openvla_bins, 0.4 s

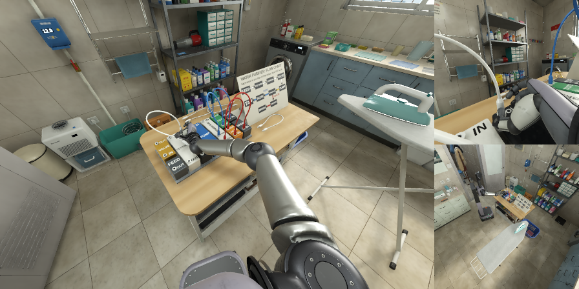R -189 -84 781, -75 -2 66, 37 -84 40, 13, tips 15 21 91, 14 58 92, 5 36 62, -8 34 55. Base. Head -18 48. Camera 1375, 0 -67 -74

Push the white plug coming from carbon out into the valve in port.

152 127 111 128 128 128 44 128 128 128 128 128 128 128 128 128 128 128 128 128 128 128 128 128
